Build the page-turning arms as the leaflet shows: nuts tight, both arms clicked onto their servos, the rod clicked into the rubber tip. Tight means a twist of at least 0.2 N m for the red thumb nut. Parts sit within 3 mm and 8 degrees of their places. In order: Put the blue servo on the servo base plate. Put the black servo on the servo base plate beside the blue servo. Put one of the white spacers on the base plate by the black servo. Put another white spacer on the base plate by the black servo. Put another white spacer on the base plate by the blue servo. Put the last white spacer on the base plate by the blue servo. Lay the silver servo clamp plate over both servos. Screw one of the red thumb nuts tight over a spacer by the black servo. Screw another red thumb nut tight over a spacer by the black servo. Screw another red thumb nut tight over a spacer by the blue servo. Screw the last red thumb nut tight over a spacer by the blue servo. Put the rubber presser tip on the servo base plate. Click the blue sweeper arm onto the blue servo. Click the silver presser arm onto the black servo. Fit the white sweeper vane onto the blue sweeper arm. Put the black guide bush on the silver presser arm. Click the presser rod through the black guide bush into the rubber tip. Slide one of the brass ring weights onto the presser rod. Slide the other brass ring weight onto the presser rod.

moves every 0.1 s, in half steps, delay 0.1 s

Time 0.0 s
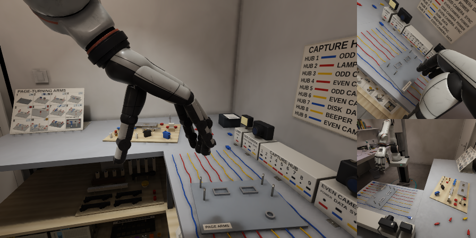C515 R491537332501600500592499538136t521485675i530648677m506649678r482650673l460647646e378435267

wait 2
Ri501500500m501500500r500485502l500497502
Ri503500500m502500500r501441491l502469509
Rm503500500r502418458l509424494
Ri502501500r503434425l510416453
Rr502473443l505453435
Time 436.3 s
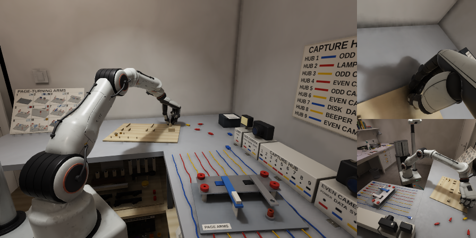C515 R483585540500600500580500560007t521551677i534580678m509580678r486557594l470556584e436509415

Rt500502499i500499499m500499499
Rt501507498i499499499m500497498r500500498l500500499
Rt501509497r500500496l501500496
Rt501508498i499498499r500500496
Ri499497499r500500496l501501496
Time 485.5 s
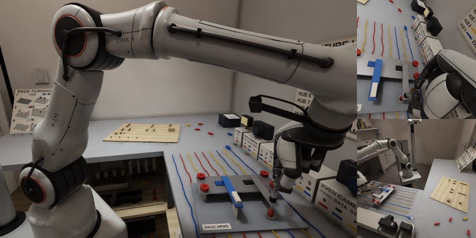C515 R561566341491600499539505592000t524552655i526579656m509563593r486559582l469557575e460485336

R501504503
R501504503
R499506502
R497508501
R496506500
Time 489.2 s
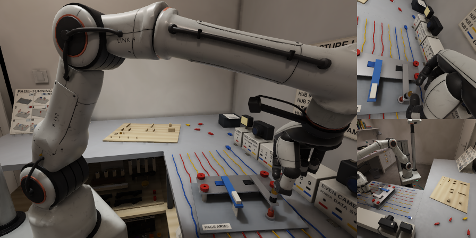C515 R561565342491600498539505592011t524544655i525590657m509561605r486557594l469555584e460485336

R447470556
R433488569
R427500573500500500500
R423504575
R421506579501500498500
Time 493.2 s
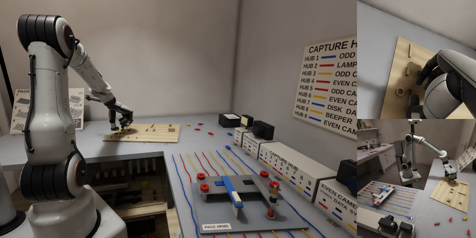C515 R409584496500600499539500592011t524544655i525590657m509561605r486557594l469555584e416478369

hold
R500498500500500500500
hold
hold
hold
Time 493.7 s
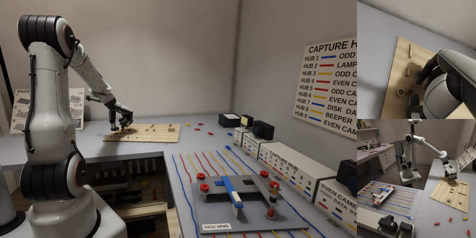C515 R409584496500600500539500592011t524544655i525590657m509561605r486557594l469555584e416478369

R504498497
hold
R504498497
hold
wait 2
R499514502
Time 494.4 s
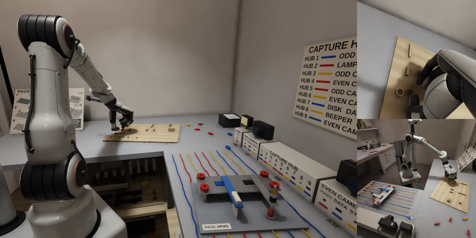C515 R410584496500600500539500592011t524544655i525590657m509561605r486557594l469555584e416478369

R496528507
R497534505
R500528500
R501516498
R501504498
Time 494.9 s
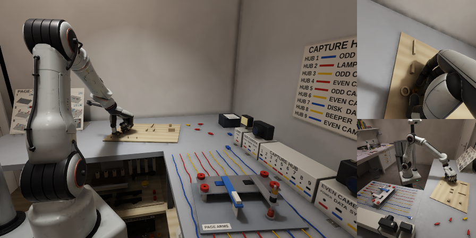C515 R409591497500600500539500592011t524544655i525590656m509561605r486557594l469555584e416479373

hold
Ri499500500
Rt500503500i500498500
Rt500505500i500496501
hold
Rt500503500i500496501
Rt500502500i501495500
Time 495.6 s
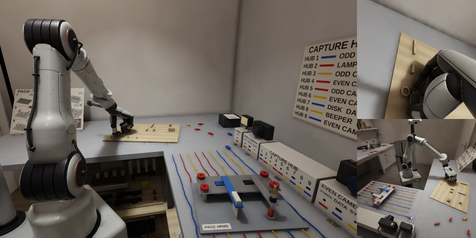C515 R409591497500600500539500592005t524548655i525587657m509561605r486557594l469555584e416479373

Rt500502500i501495500
Rt500503500i500495500
Rt500504500i500495501
Rt500501499i500499500m500500499
Rt501503498i501497498m500500497r500501497l501501498
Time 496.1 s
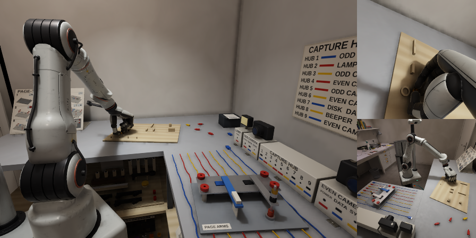C515 R409591497500600500539500592000t524550655i526581657m509561605r486557594l469555584e416479373

Rt501505496i501495496m500499495r500500496l501501496
Rm500500495r500500496
Rt501506498i501494498m500500495r500500496l501501496
Rm500500495r500500496l501501497
Rm500500496r500501496l501501497
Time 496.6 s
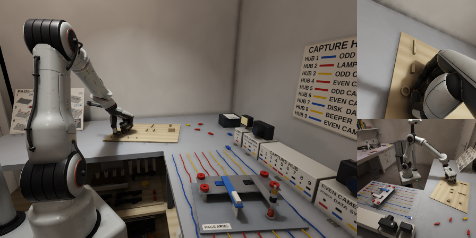C515 R409591497500600500539500592000t525551654i526580656m509561598r486557588l470557579e416479373

Rt500506498i501494497m500500496r500501496l500501497
Rm500500496r499501496l500501497
R501500498m500500496r499501496l500501497
R501494498
R501486498m500502498r500502498l500501498
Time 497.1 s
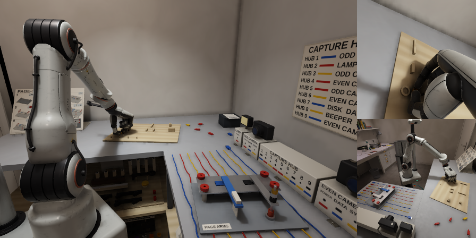C515 R409591497500600500539500592000t525552654i526580656m509561592r486558582l470558574e416479373

R501480498
R501474498i501493497m500502499r500502498
R501458498
R501438498
R501426498
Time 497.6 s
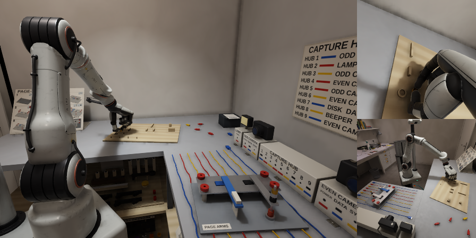C515 R410585497500600500539500592000t524551654i526579656m509564589r486560580l469559572e416478371

R505424496
R514422491
R525424486
R543430477
R559442467
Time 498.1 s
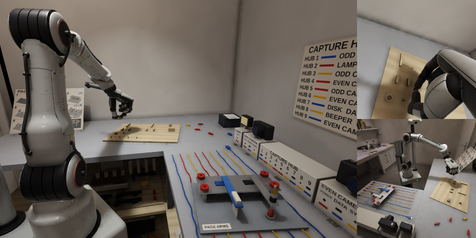C515 R414563495500600500539500592000t524551654i526579657m509564589r486561580l469559572e418476360

R574460457
R586476450
R593490446
R594498447
R597500446
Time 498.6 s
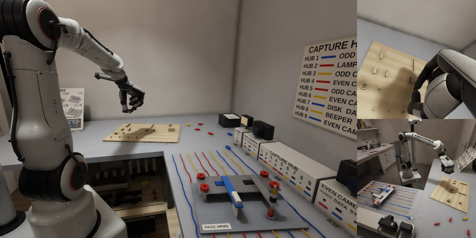C515 R433555484500600500538500592000t524551654i526579657m509564589r486561580l469559572e420475349

R597498446
R595498445
R595500445
R594500445
R592498444
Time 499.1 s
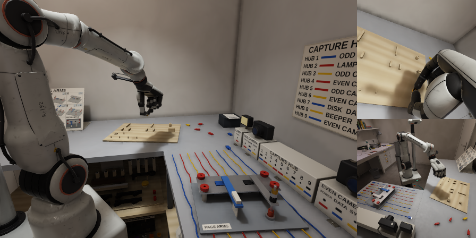C515 R460555470500600500539500592000t524551654i526579657m509564589r486561580l469559572e417475340

R592498439
R590500438498500499500
R586500436
R579498437
R549498462
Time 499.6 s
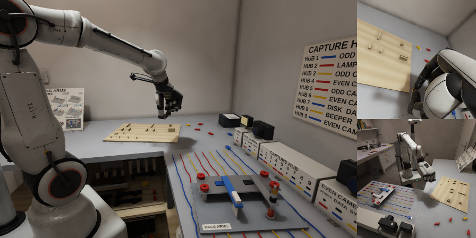C515 R485555453499600500538500592000t524551654i526579657m509564589r486561580l469559572e414475340

R516500486
hold
hold
R500498500498500499500
R500498500
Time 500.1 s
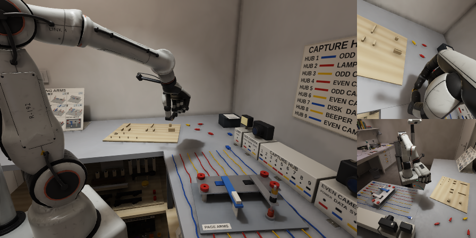C515 R491555448500600499539501592000t524551654i526579657m509564589r486561580l469559572e414475341

R518500482
R551500452
R574498430499500502500
R578498423496500503500
R575500419
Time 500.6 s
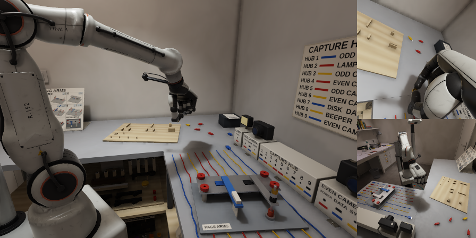C515 R501555440500600499538501592000t524551654i526579657m509564589r486561580l469559572e414475342

R571500418496502500500
R569500414
R567498413496500500500
R563498413495500502500
R560500409493500501500
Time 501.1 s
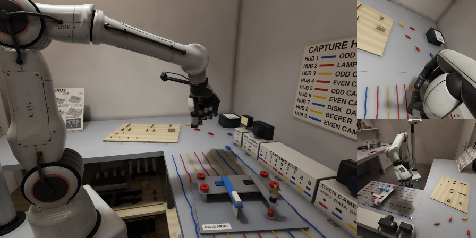C515 R521555417499600497539503592000t524551654i526579657m509564589r486561580l469559572e419475347

R557500406493500501500
R553498406493500501500
R551500405493500501500
R549500404492500503500
R547500403
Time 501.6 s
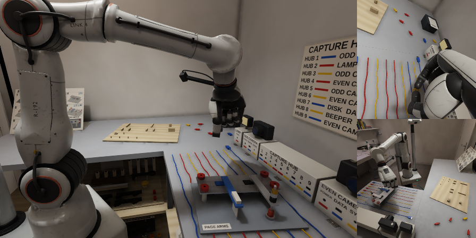C515 R538555388497600492539508592000t524551654i526579657m509564589r486561580l469559572e430475348

R548500401493500501500
R547500403492500503500
R547498405492500503500
R547500405
R545502408493500501500
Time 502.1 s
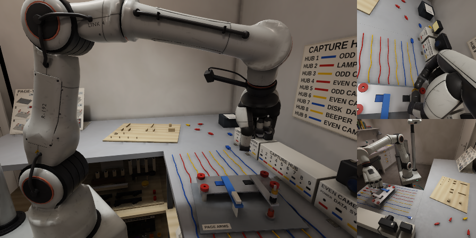C515 R551555361496599488538513591000t524551654i526579657m509564589r486561580l469559572e444478344

R541508415492500503500
R537514424
R529524439495500502500
R520534456
R510530476
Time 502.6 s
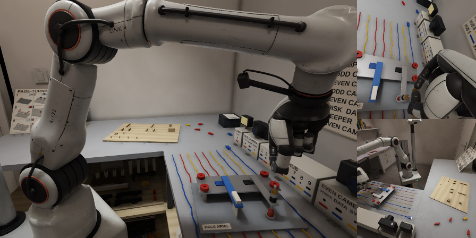C515 R560559342494599485538517591000t524551654i526579657m509564589r486561580l469559572e455482340

R503514490
hold
hold
hold
hold
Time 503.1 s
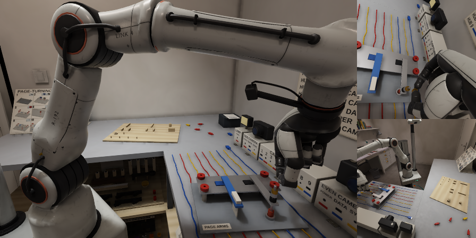C515 R562563338494598484538518591000t524551654i526579657m509564589r486561580l469559572e457484339

R496498503
hold
R496500503t501506498i501493495
hold
R497498501
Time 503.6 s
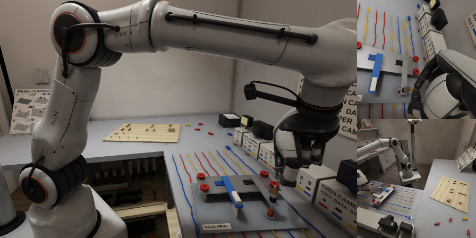C515 R562563339494598483538518591000t524551655i526579656m509564589r486561580l469559572e457483339

hold
R496500503499502502500
R495506506501502507500
R495510511501502512500
R495512511501502512500i501495498
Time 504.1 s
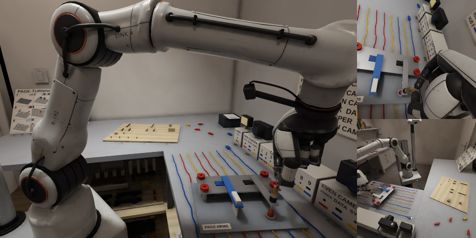C515 R561564339491598484538519590000t524551655i526578655m509564589r486561580l469559572e458484339

R495508509500502509500
hold
R496498503
hold
hold
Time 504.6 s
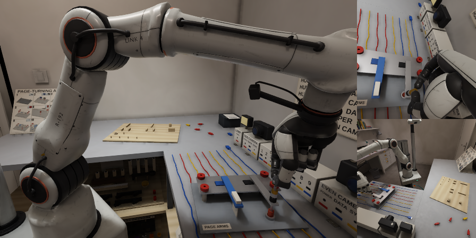C515 R560566341485597484538521590000t525551655i526578655m509564589r486561580l469559572e460485339

R501502503491500504500
R504504505482500509500
R504506505485500508500
R501504503
R498504499
